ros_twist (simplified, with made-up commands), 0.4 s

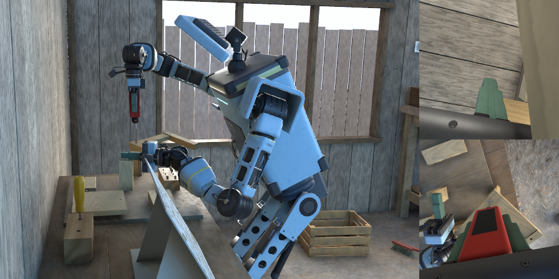R 479 -152 1100, -1 -2 -100, -7 -100 2, 42. L 526 -16 942, 94 -34 0, 0 0 -100, 0. Base. Camera 625 1868 1405, -21 -95 -21, -98 21 2

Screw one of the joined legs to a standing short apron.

right_twist: {linear: {x: 0.000, y: 0.000, z: 0.000}, angular: {x: 0.00, y: 0.00, z: 0.00}}
right_gripper: {position: 0.030}
left_twist: {linear: {x: 0.000, y: 0.000, z: 0.000}, angular: {x: 0.00, y: 0.00, z: 0.00}}
left_gripper: {position: 0.000}
cmd_vel: {linear: {x: 0.000, y: 0.000}, angular: {z: 0.000}}
